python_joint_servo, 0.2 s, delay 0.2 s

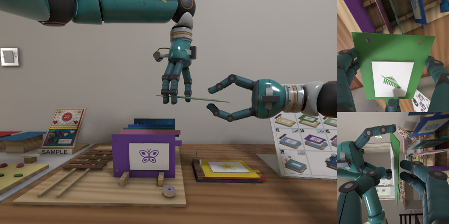R joints 90 6 -17 40 113 -73 99, 585 203 214, -22 98 1, 0 1 -100, 24, tips 0 -21 146, 12 20 146, -12 20 147. L joints 118 73 -78 84 -78 97 45, 568 296 218, 2 3 -100, 99 14 2, 108, tips 0 64 146, 12 -60 147, -12 -61 147. Torso joints 400. Base. Head 36 4. Camera 173 53 213, 81 58 -8, 58 -81 0
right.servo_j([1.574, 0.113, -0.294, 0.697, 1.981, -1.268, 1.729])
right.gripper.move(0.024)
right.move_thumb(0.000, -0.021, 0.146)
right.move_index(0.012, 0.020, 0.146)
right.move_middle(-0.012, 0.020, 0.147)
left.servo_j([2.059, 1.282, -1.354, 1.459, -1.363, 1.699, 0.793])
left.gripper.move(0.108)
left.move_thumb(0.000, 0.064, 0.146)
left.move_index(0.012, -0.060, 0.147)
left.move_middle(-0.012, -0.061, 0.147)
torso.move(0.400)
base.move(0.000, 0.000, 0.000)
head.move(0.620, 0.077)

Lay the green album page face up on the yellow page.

right.servo_j([1.560, 0.134, -0.289, 0.720, 1.982, -1.282, 1.739])
right.gripper.move(0.026)
right.move_thumb(0.000, -0.022, 0.146)
right.move_index(0.012, 0.021, 0.146)
right.move_middle(-0.012, 0.021, 0.147)
left.servo_j([2.056, 1.294, -1.352, 1.464, -1.363, 1.699, 0.786])
left.gripper.move(0.093)
left.move_thumb(0.000, 0.032, 0.148)
left.move_index(0.012, -0.036, 0.148)
left.move_middle(-0.012, -0.038, 0.149)
